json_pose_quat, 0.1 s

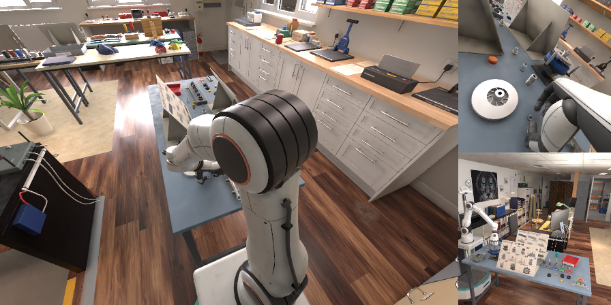R 529 18 15, 0 -1 -100, 51 -86 1, 14, tips 24 41 155, 25 92 157, 8 62 106, -14 57 94, -31 56 84. Base. Head -22 45. Camera 17 126 689, 66 -27 -71, -37 -93 0
{"arm": {"position": [0.529, 0.018, 0.015], "rotation": [0.005, 0.964, 0.267, 0.000], "gripper": 0.014, "thumb": [0.024, 0.041, 0.155], "index": [0.025, 0.092, 0.157], "middle": [0.008, 0.062, 0.106], "ring": [-0.014, 0.057, 0.094], "little": [-0.031, 0.056, 0.084]}, "base": [0.000, 0.000, 0.000], "head": [-0.384, 0.782]}

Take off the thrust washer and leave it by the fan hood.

{"arm": {"position": [0.533, 0.011, 0.041], "rotation": [0.005, 0.964, 0.267, -0.001], "gripper": 0.020, "thumb": [0.024, 0.037, 0.155], "index": [0.023, 0.095, 0.157], "ring": [-0.014, 0.057, 0.093]}}
